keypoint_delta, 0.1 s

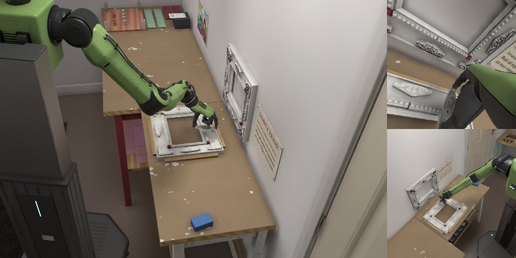R 93 1088 1325, 5 100 -4, 99 -5 -14, 61, tips 15 -6 124, 15 94 125, 6 45 63, -10 44 55. Base. Camera 1171, 2 64 77, 100 -3 0

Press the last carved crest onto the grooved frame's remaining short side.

R496499500517500498487500502t500513502i501487501m500500500r500500500 B503500565
